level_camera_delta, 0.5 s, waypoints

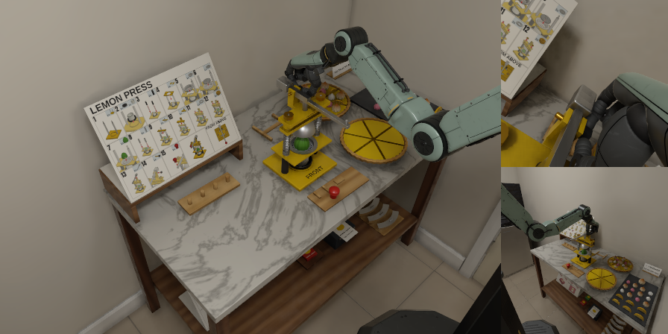R 146 846 1169, -7 100 4, -66 -7 75, 6, tips 23 39 128, 24 73 131, 8 54 76, -13 52 67. Base. Camera 1116, -1 71 70, 100 1 0

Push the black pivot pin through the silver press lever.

R498500498500500500494t500502499i500497498m500500500r500500500
